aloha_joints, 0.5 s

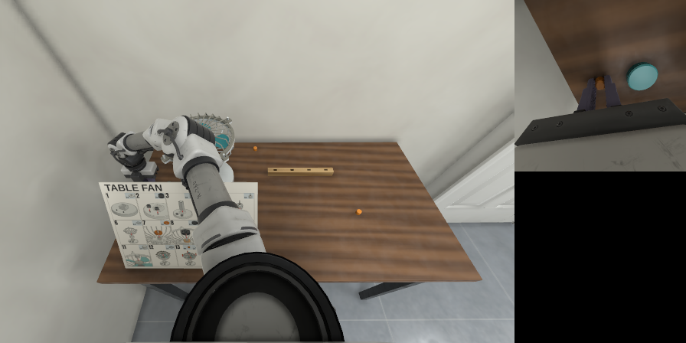R joints -20 93 -128 56 -63 61 68, 723 437 16, 0 1 -100, -1 -100 -1, 17. Torso joints 678. Base. Head 0 52. Camera 246 0 703, 62 0 -78, 0 -100 0
[-0.344, 1.629, -2.238, 0.976, -1.102, 1.062, 1.191, 0.15, 0.678, 0.000, 0.000, 0.000, -0.001, 0.900]

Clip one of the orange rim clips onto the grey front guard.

[-0.264, 1.745, -2.184, 1.124, -1.106, 1.110, 1.210, 0.00, 0.678, 0.000, 0.000, 0.000, -0.003, 0.898]
